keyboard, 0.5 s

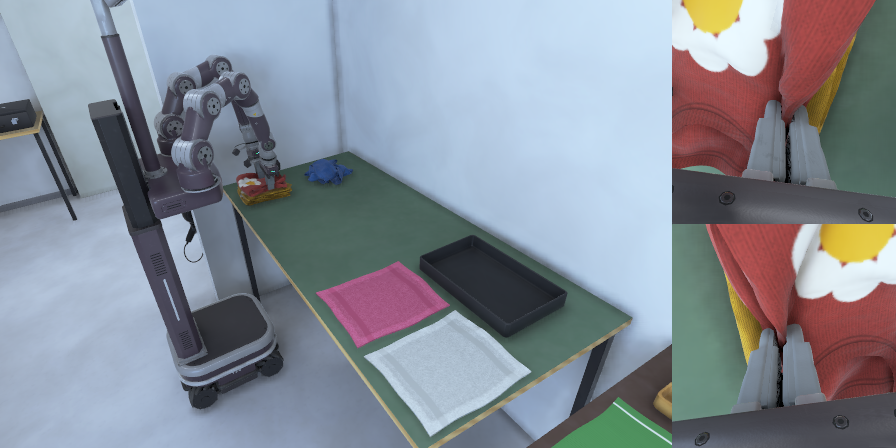R -344 788 1654, -12 97 20, -47 -24 85, 8. L -401 785 1759, 13 97 -21, -48 24 85, 7. Base. Camera 1629, -4 52 85, 100 7 0

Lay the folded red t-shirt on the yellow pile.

R> d5 s7 z39 L> a4 w8 z40
